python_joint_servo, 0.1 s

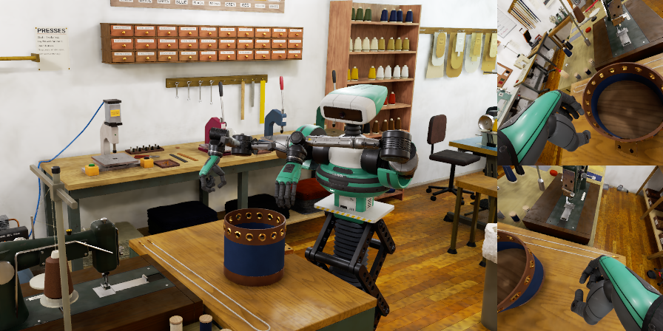R joints 70 74 -48 106 83 -86 63, 482 -317 1097, -15 43 -89, 85 -40 -34, 5, tips 18 32 105, 18 60 107, 6 44 74, -10 40 66, -21 39 59. L joints 121 21 -100 102 80 -87 90, 479 -3 1125, -6 3 -100, -98 -20 5, 31, tips 15 -24 124, 21 -70 125, 4 -71 125, -12 -71 122, -28 -73 109. Torso joints 295. Base. Camera 1899 1003 1708, -75 -61 -25, -64 77 2
right.servo_j([1.216, 1.299, -0.833, 1.854, 1.448, -1.506, 1.096])
right.gripper.move(0.005)
right.move_thumb(0.018, 0.032, 0.105)
right.move_index(0.018, 0.060, 0.107)
right.move_middle(0.006, 0.044, 0.074)
right.move_ring(-0.010, 0.040, 0.066)
right.move_little(-0.021, 0.039, 0.059)
left.servo_j([2.115, 0.367, -1.747, 1.774, 1.402, -1.525, 1.577])
left.gripper.move(0.031)
left.move_thumb(0.015, -0.024, 0.124)
left.move_index(0.021, -0.070, 0.125)
left.move_middle(0.004, -0.071, 0.125)
left.move_ring(-0.012, -0.071, 0.122)
left.move_little(-0.028, -0.073, 0.109)
torso.move(0.295)
base.move(0.000, 0.000, 0.000)

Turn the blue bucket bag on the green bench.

right.gripper.move(0.006)
right.move_thumb(0.018, 0.032, 0.106)
right.move_index(0.018, 0.062, 0.107)
right.move_middle(0.006, 0.043, 0.074)
right.move_ring(-0.010, 0.041, 0.066)
left.servo_j([2.095, 0.259, -1.739, 1.743, 1.385, -1.551, 1.682])
left.gripper.move(0.032)
left.move_middle(0.004, -0.070, 0.125)
left.move_little(-0.027, -0.073, 0.109)
